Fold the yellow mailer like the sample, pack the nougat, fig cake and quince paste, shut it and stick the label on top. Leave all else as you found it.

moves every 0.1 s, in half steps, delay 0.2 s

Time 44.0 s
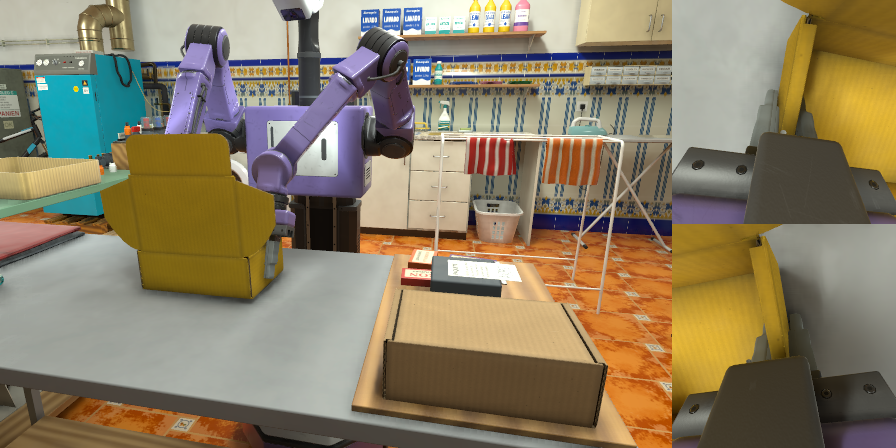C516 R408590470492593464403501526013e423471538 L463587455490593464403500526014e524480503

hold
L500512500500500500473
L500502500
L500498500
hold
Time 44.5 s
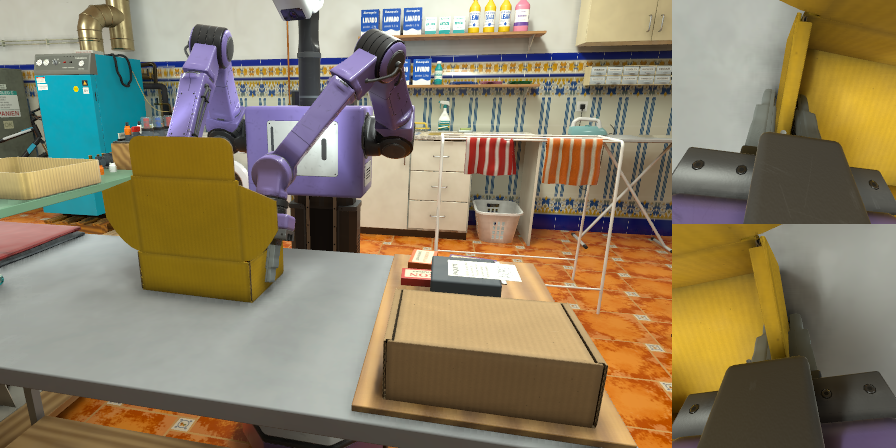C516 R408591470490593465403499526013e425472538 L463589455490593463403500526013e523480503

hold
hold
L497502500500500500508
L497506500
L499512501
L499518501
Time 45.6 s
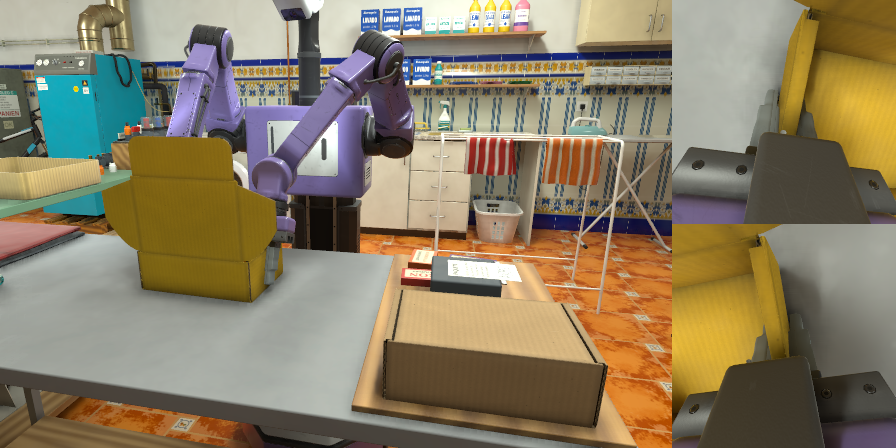C516 R408591470490593465404499526013e425472537 L463590456490593464404500527014e522481503

hold
hold
L499522499
R501502496497498503517 L499520499499498501516
R501496496 L499506499
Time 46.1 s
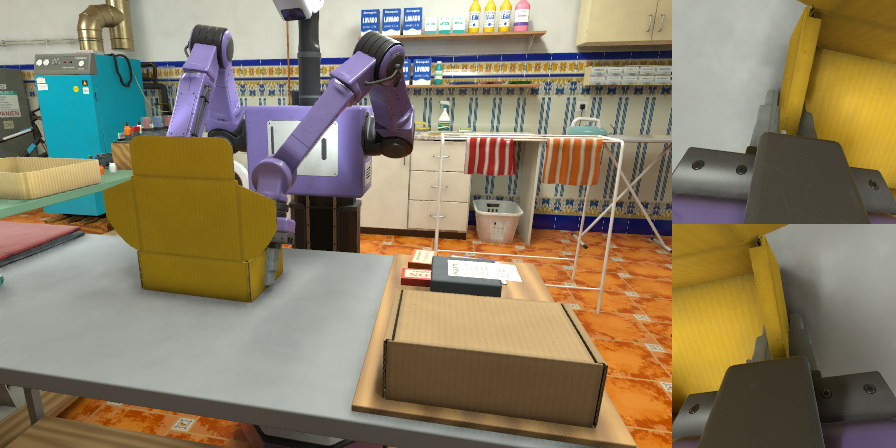C516 R408591470490593465404499526013e425472537 L463591456491593465404500526014e522482502

R501486496497498500504 L499486499e504490507
R501460496496492499500 L499456496494500500500e515476516
R500430497494486497500 L499424496e530466521
R501396499493478499500 L500394500e544458524
R503378500493472496504 L504380504497502500504e555458527
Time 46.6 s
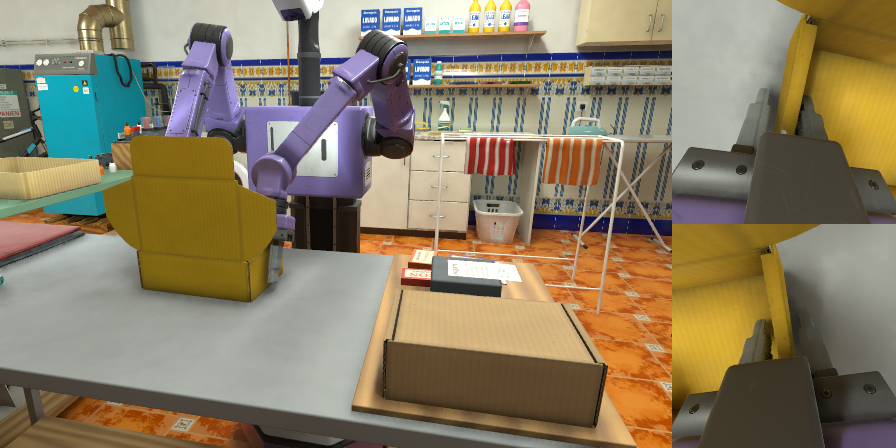C516 R408585469491593463403500522031e423469542 L463586455490593464403500526030e525479503

R500378500492464494500 L523390506500510497500
R494392500490460493500 L544414507503522494508
R487416501489456494500 L565448512504534490500
R483432500489456494505 L576472515506540489505
R483444500490456493500 L585490518506544489500
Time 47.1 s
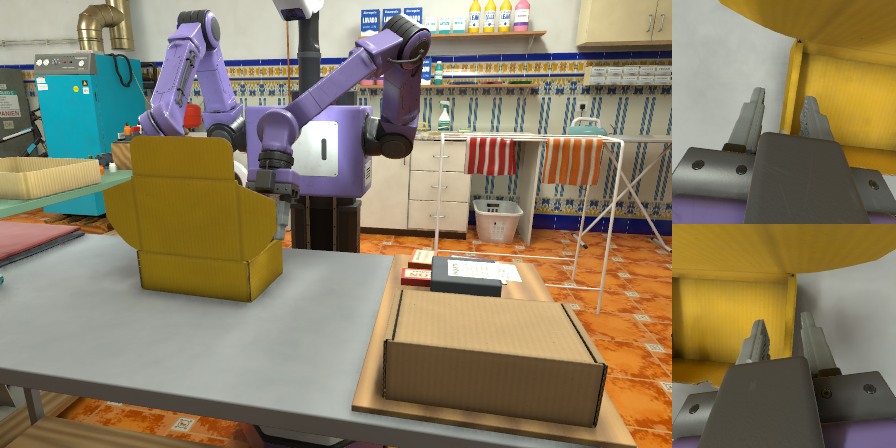C516 R407560470507589456400504494040e409460559 L471564457489593466408503539044e541472508

R483446500490456493500 L588496518507544487505e606522502
R482448501490456493500 L588500515506544486500e605530504
R480448503489456494504 L588500512506544486504e602534506
R482448504490456493500 L589500508504544487500
R482448504490456493503 L589500505506544489503
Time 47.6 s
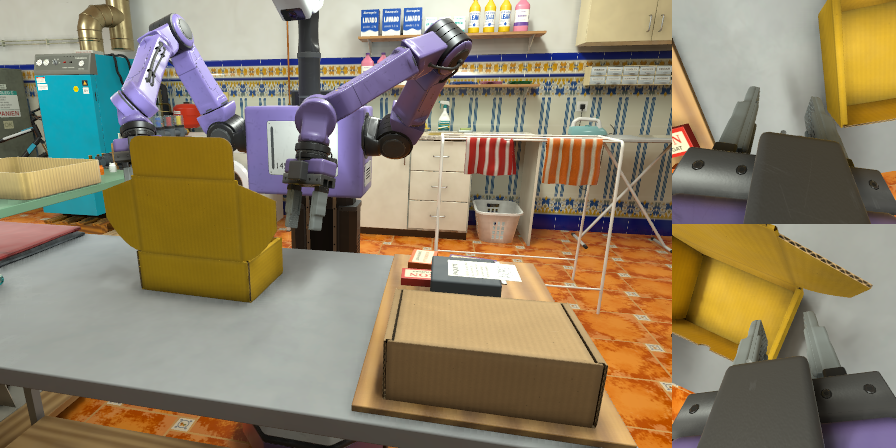C516 R403549470526585454408507461044e388463569 L489563460487596473425509566053e563477509

R482446504490454493500 L590502503506544486500
R482448504489454491500 L591502501506544486503
R480448503487454493500 L591502501506546486500e575548522
R482452498489456491503 L591502498506546486503e573552523
R487460490489456494500 L591504498506544486500
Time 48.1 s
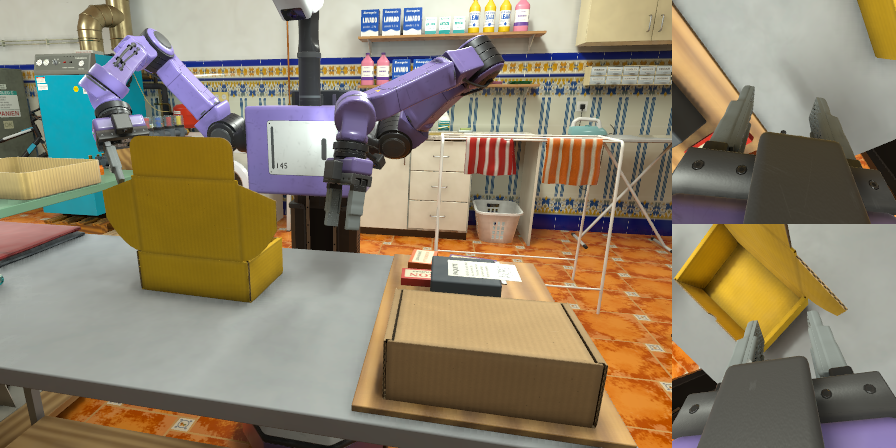C516 R400539471543580459424508435047e372473575 L506563460488597480449511585059e581485513

R493472479490456493500 L592504496506544486503
R497484463490456493500 L592504496506544486500
R500494455489456491500 L592502496504544487503
R502498448489456491500 L591502498504544487500
R507504448487458493496 L591506498507544487500
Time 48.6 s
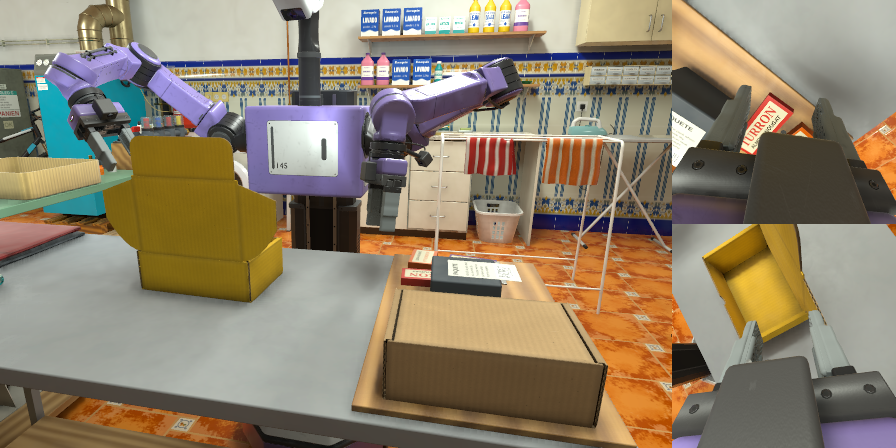C516 R398532466559575470450505414050e367481566 L525563460491599487481511597068e594495519

R520516452490464496500 L591520498507542487500e538556524
R537536458493472496496 L586534496506540486500
R553552468 L575548499503534489500
R558558476497492497500 L559552500503528492500
R552554485 L537538500503516494500
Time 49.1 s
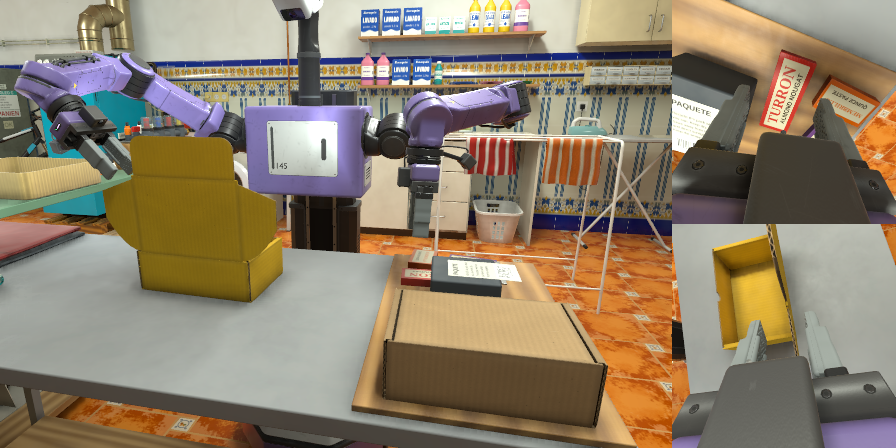C516 R403537456568571481473501404042e369489550 L543567459496600492512508599068e602507524

R544544490 L517520500
R525528495
R511514497500502500497
hold
R500500500500500500461
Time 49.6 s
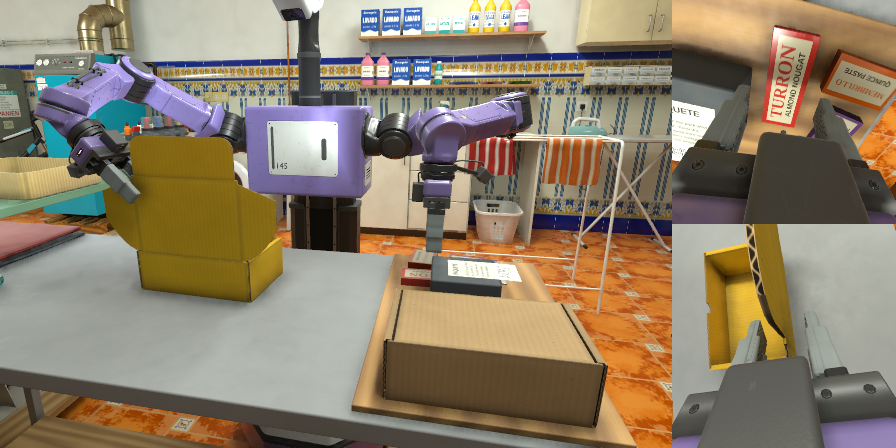C516 R411546454569570481474500403039e371490546 L547572459498600493519507598068e604511525

hold
R500500500500500500500
hold
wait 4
R500500503
hold
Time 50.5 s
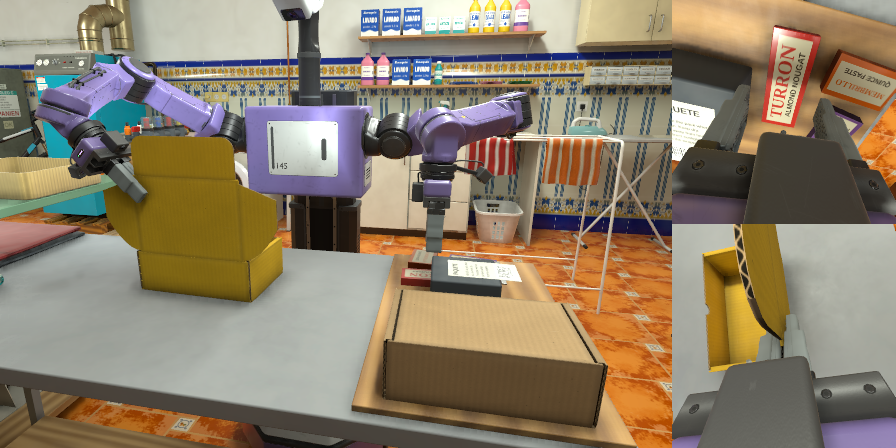C516 R411546454569570481474500404006e371490546 L547572459498600493519507598068e604511525

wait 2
R500500500
hold
L500502500
L501522501
L501546501
L503570503
L501578501500500500496
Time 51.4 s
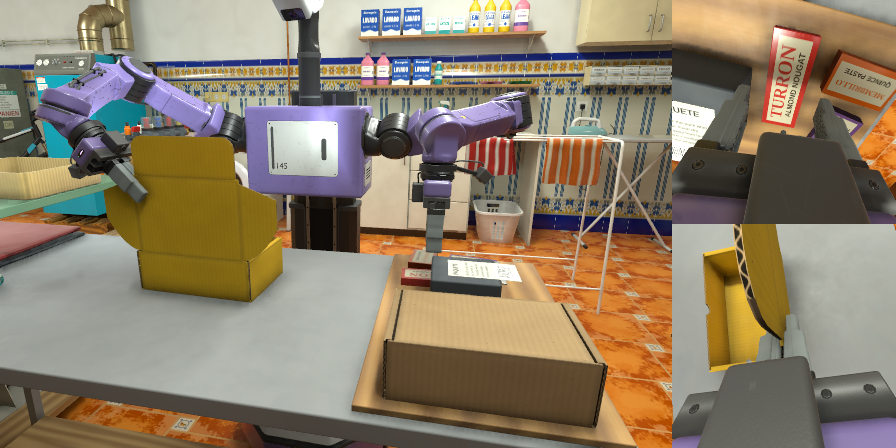C516 R411546454569570481474500404006e371490547 L547574459498600493519507598068e604511525

L501574501
L501560501
L501536501
hold
hold
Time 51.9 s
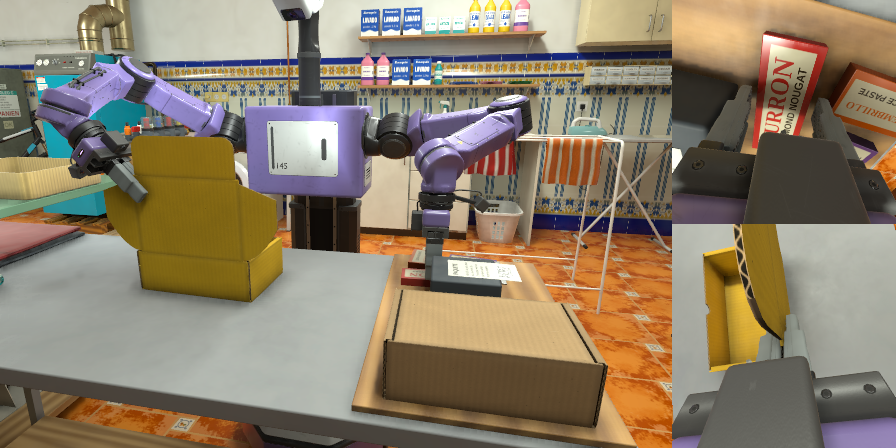C516 R411546454569570481474500404006e371490547 L548589459498600494519507598064e603513523

L500500500500500500496
hold
L500500500500500500496
hold
L500498500500500500496
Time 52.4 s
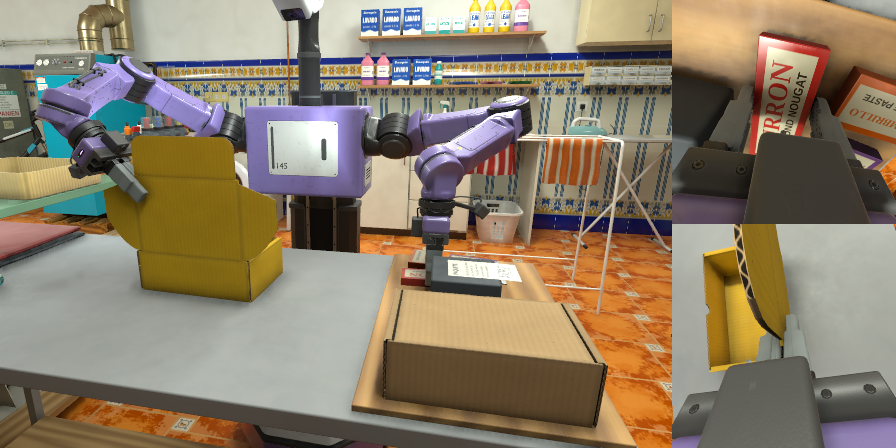C516 R411546454569570481474500404006e371490547 L548590459499600494519507598056e603513523

hold
L500494500
L500474500
L499452501499500501496
L500432500
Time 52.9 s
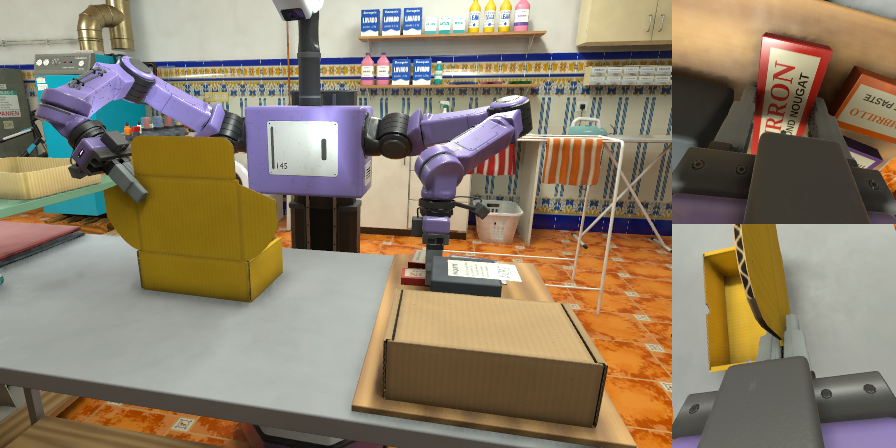C516 R411546454569570481474500404006e371490547 L548590459499600494519507598055e603513523

L499430501500500500500e506498511
L500448500
hold
hold
hold
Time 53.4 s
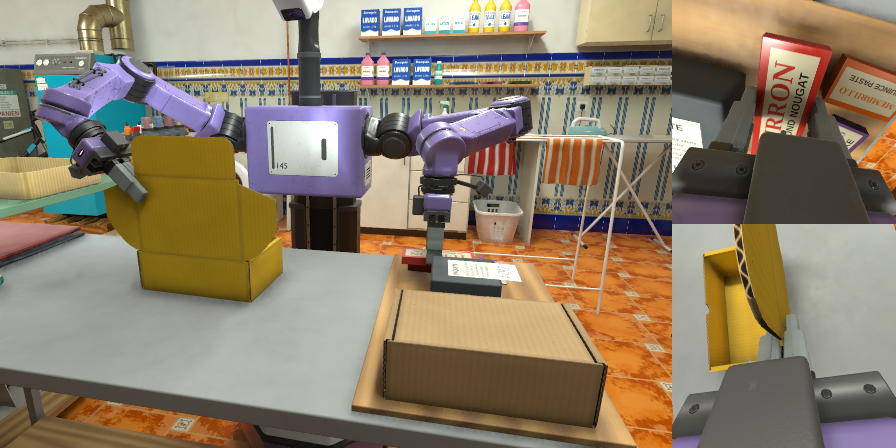C516 R411546454569570481474500404006e371490547 L548577460498600493519507598054e604513525

hold
L496470501
L487440501500502500500
L458420503
L426426502501502499500
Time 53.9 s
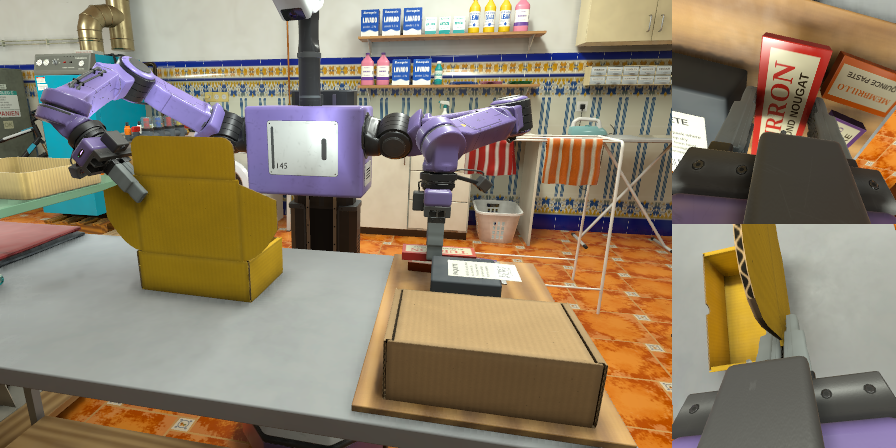C516 R411546454569570481474500404006e371490547 L547574460498600493519507598054e604511526

L395450505504502499500
L377476506504504499500e423416439
L368492506e414432436
L366500506e408444436
L366500506501502501500e403452439
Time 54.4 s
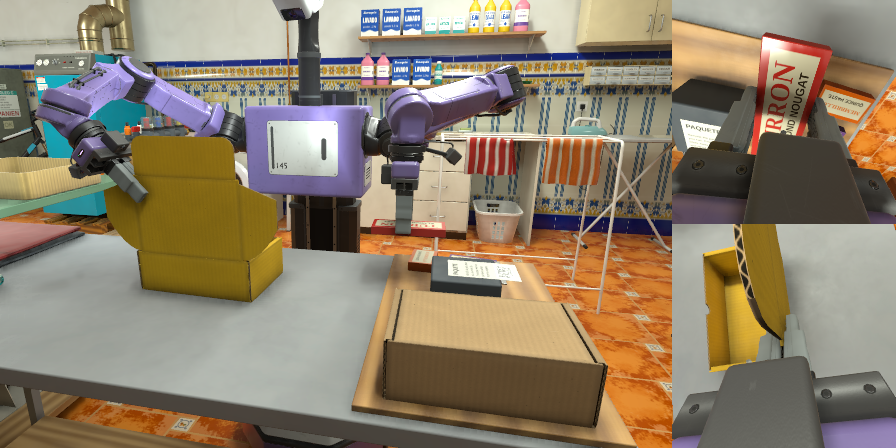C516 R411546454569570481474500404006e371490547 L524564461500600495521505598054e591494516

L366500506501502501500
L364500508501504501500
L364500508501504501500
L364500510e390482457
L366500512501502501500e390492463
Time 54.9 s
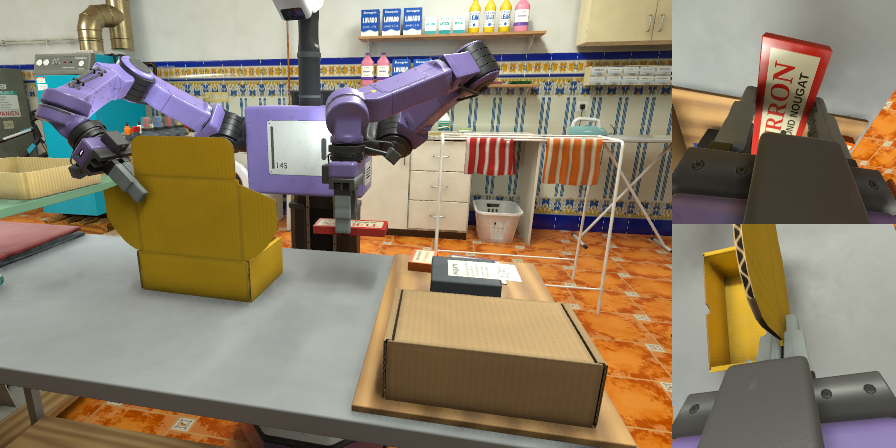C516 R411546454569570481474500404006e371490547 L499564462500600497523503597054e569485504

L367502513501502501500
L368502515
L367502516501502501500
L367500516501502501500
L367502516501502501500e386522489
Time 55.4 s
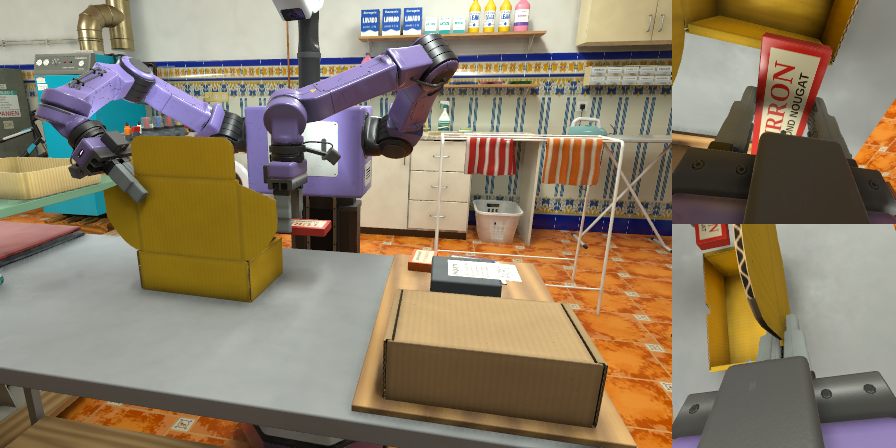C516 R411546454569570481474500404006e371490547 L471564465500600498524502597054e544484498

L367502516501502501500
L368508518501502501500
L375518516501502501500
L402552512
L436586507
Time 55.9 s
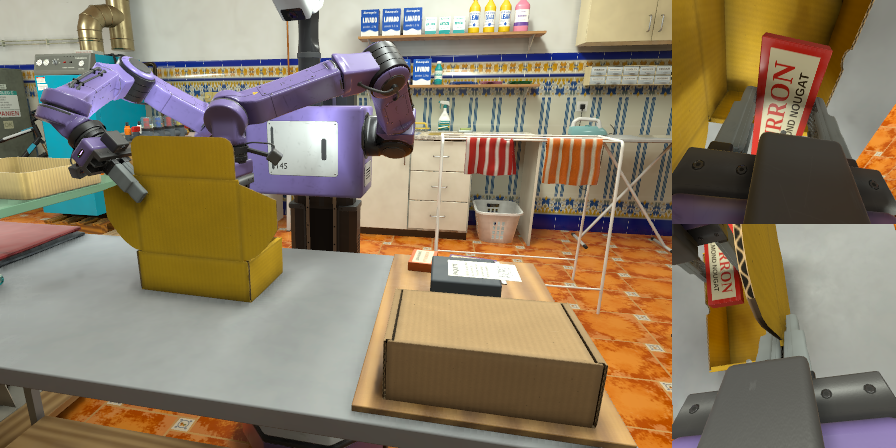C516 R411546454569570481473500404006e371490547 L441566470500600500526500597054e519489498

L470612501e462562484
L490616499
L499600499
L501576499
L501544499
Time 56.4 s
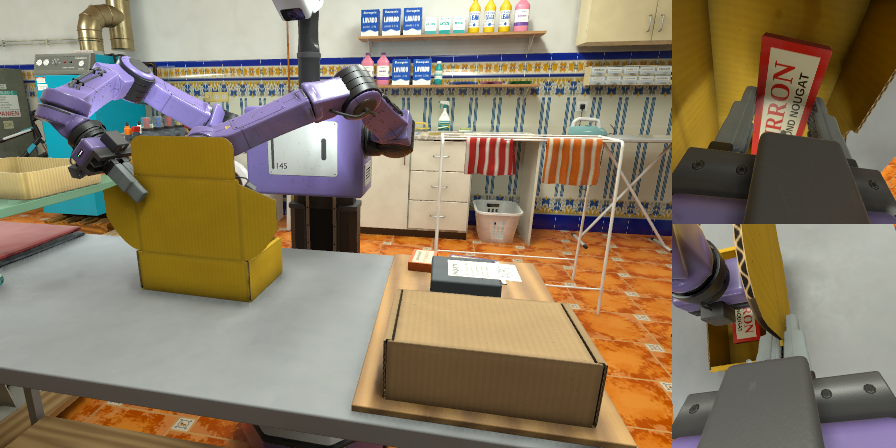C516 R411546454569570481474500404006e371490547 L435588471500600500526500596054e509501496

L501522499500500500514
hold
hold
hold
hold
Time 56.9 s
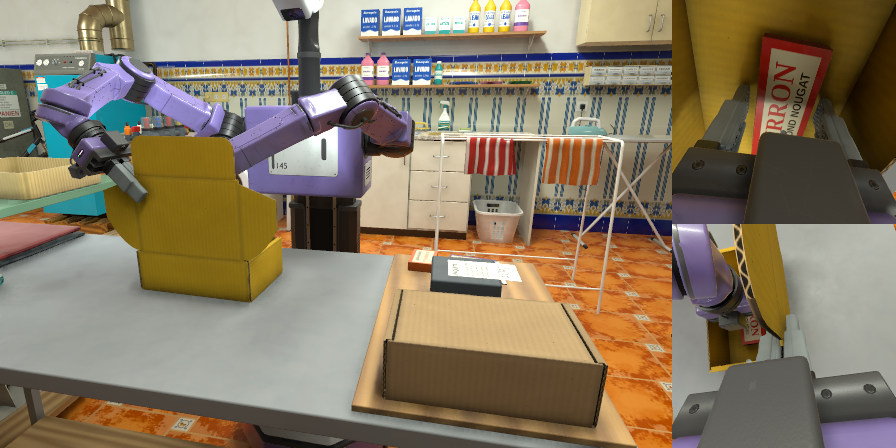C516 R411546454569570481474500404006e371490547 L435592470500600500526500596068e508504495

hold
L507468499
L514436500
L521398499
L530384502e545438509
L550388496500502500500
L574404492
L602436487
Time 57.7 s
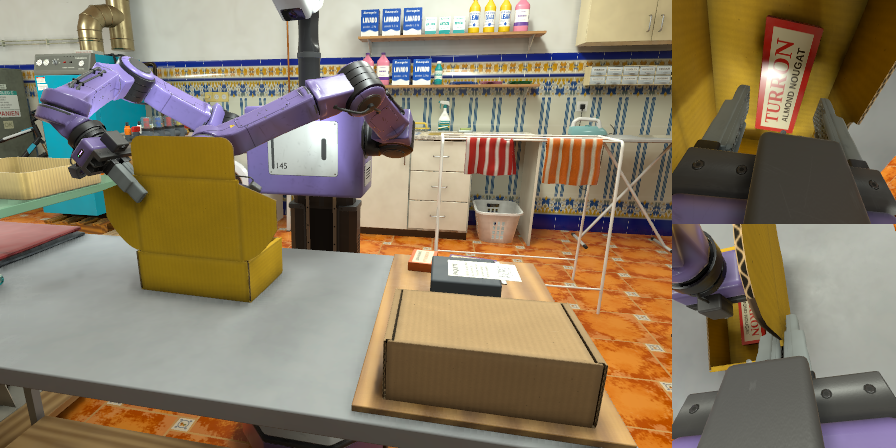C516 R411546454569570481473500404006e371490547 L439573470499600500527500596068e516493497

L620464485501504499500e610464498
L632484482e619478498
L636492481501506499500e622486501
L636494481e620492508
L636496484501506499500
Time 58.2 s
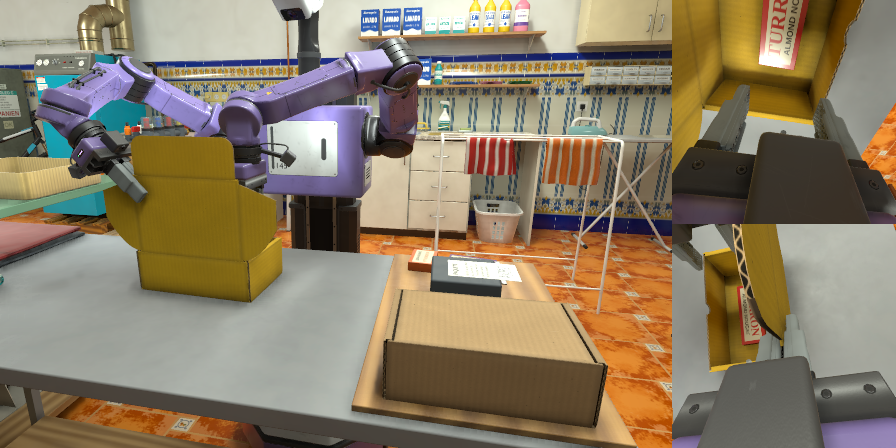C516 R411546454569570481474500404006e371490547 L463564467499600500529500596068e539485497

L636496490
L639498495500504497500
L637498502500504497500e620512539
L637498508e621522543
L636500515501506499500
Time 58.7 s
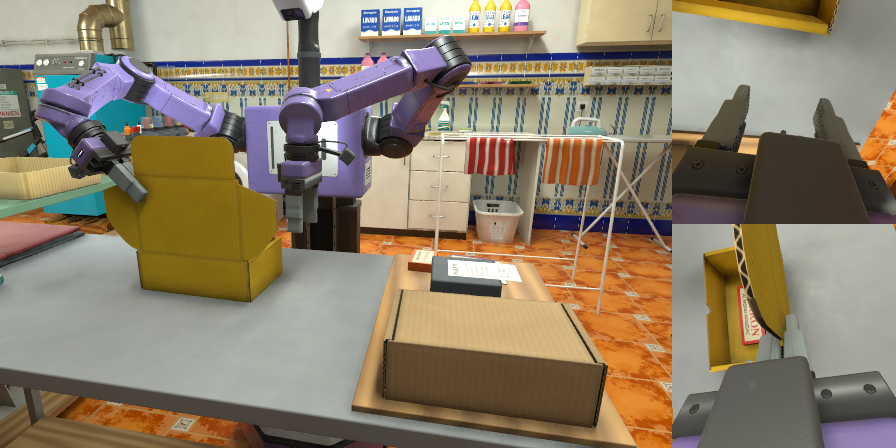C516 R411546454569570481474500404006e371490547 L489563464499600500532501595068e564485502

L637500519
L636502523501506499500
L636500526501504499503
L636502526501504499500
L636502526501504499500e603602581
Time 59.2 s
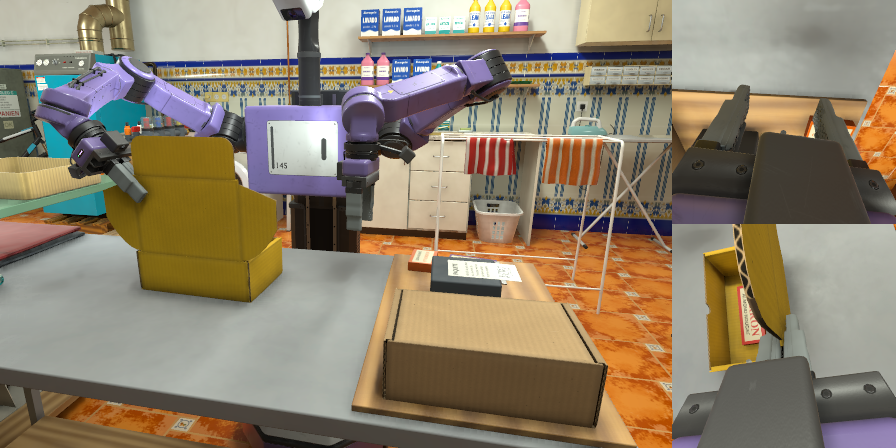C516 R411546454569570481474500404006e371490547 L517563468499600500535501594068e589493514

L634502525500506497500e593632580
L633502526500506497500e576658577
L631504525e553664574
L631508525501504499500e533652577
L624522523501504499500e515624572
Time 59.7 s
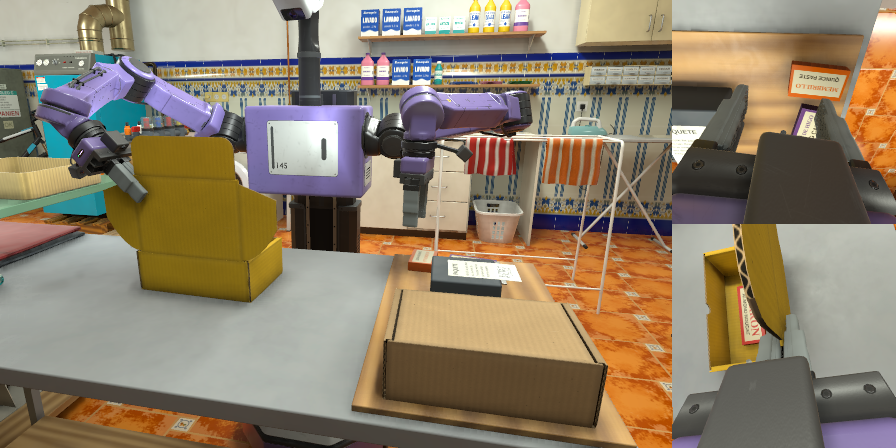C516 R411546454569570481474500404006e371490547 L545563473499600499539501592071e608521532

L617538522e508598576
L593550518501502496500
L569552513
L540538509
L518520504
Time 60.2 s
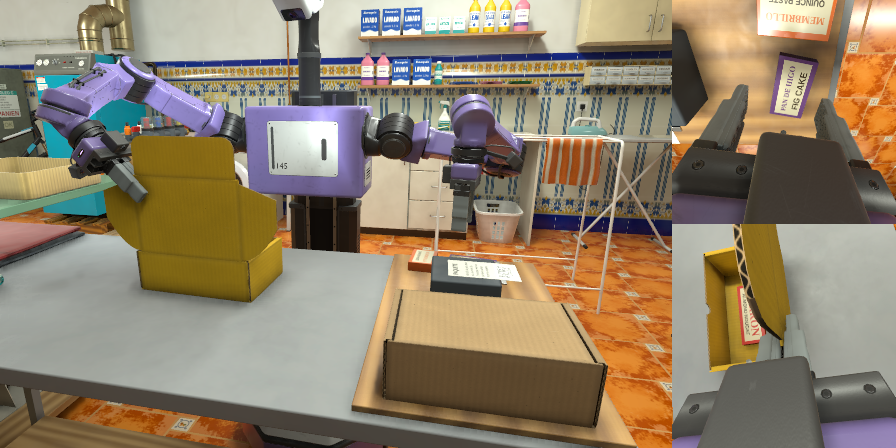C516 R411546454569570481474500404006e371490547 L570570477499600500541501591071e610543546

hold
hold
hold
L501524501
L501548501500502500497
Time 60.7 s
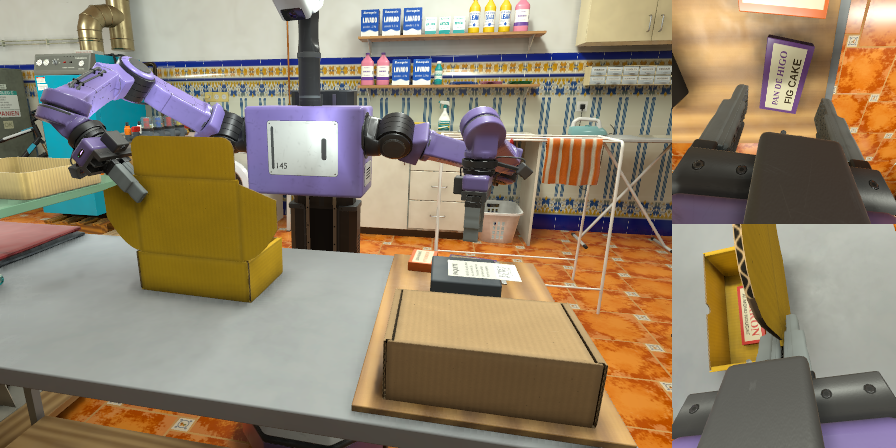C516 R411546454569570481474500404006e371490547 L572573478500600500541500591071e610545548

L501572501
L501578501500500500496e490538521
L501572501e491532520
L501558501e493526518
L501536501e494518511
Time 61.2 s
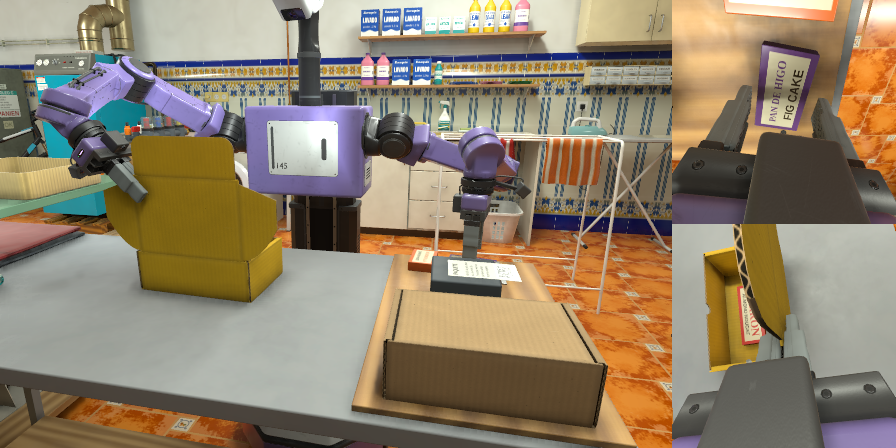C516 R411546454569570481474500404006e371490547 L573585478500600501541500591064e608551551

Le497510508
hold
L500500500500500500496
hold
hold
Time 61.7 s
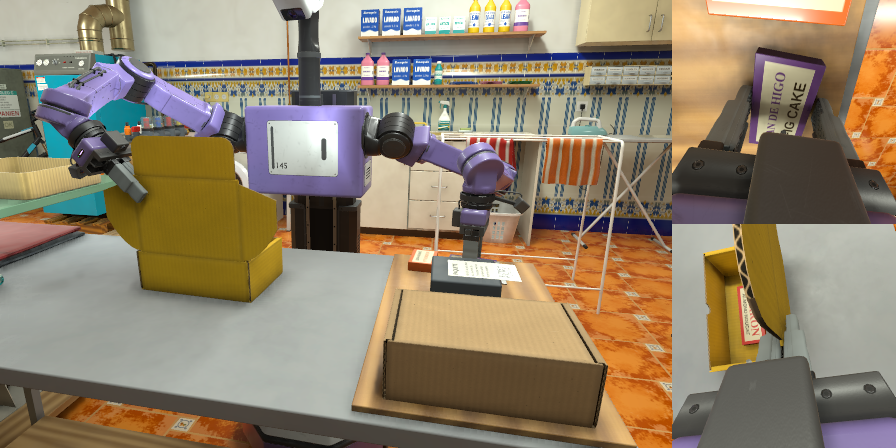C516 R411546454569570481474500404006e371490547 L573590478500600500541500591063e607553552

L500498500500500500496
hold
L500498500500500500496
L500500500
hold
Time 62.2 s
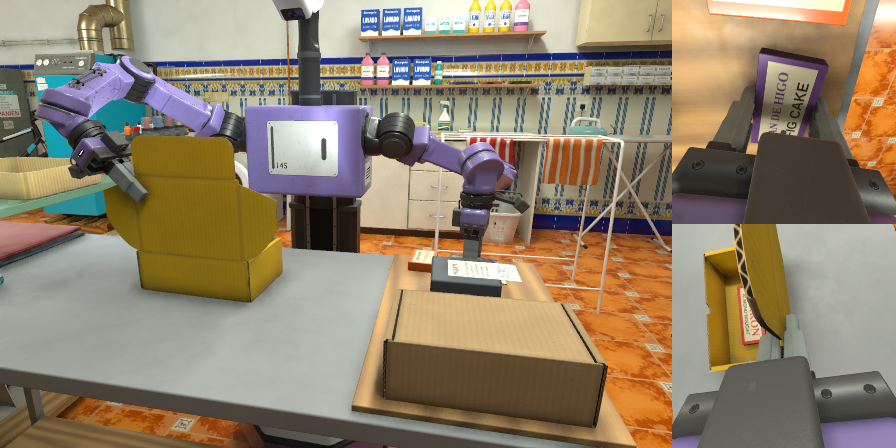C516 R411546454569570481473500404006e371490547 L573590478500600501541500591055e608553552

L500496500
L500476500500500500496
L500452500
L500432500
L500430500
L499450501
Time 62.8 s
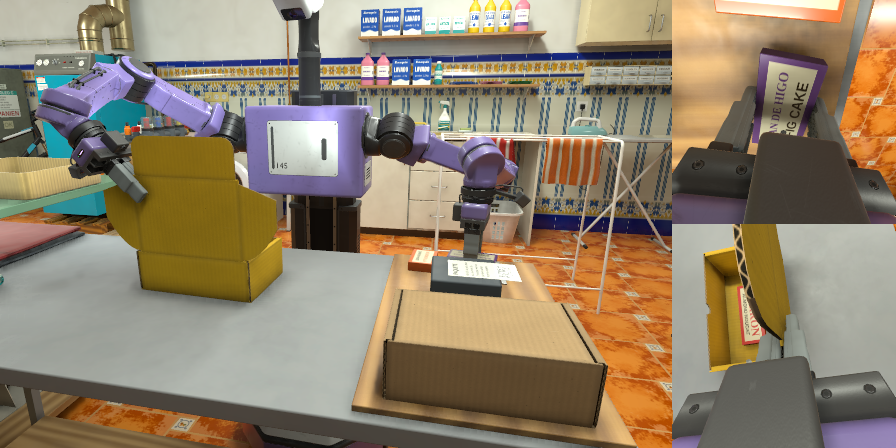C516 R411546454569570481474500404006e371490547 L573584478500600500541500591054e609550551

L500472500
L500492500500500500500
hold
hold
L494468500
